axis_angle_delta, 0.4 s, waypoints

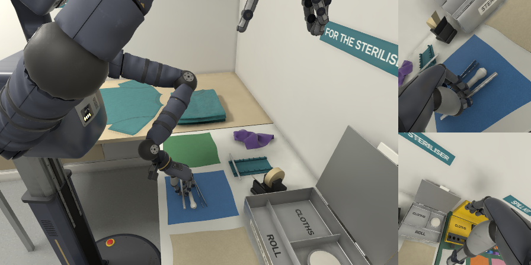R 596 -189 1512, 0 0 -100, 100 0 0, 96, tips 15 -12 123, 21 106 124, 4 106 125, -13 107 122, -28 104 102. L 382 22 878, 0 0 -100, -99 -13 0, 3, tips 15 -37 125, 21 -55 126, 5 -55 125, -12 -52 122, -28 -51 109. Base. Camera 496 -663 1611, -6 83 -56, 100 6 -1

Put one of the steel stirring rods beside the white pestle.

right position: 0.0 0.0 0.0; thumb: 0.0 0.0 0.0
left position: 0.0 0.0 -0.2; rotation: -0.78 0.57 -0.25 0.1; gripper: 0.0; thumb: 0.1 -1.4 -0.5; index: 0.0 0.8 -0.3; middle: 0.0 0.2 -0.1; ring: 0.0 0.3 -0.1; little: 0.0 0.0 0.0
base: 0.0 0.0 0.0
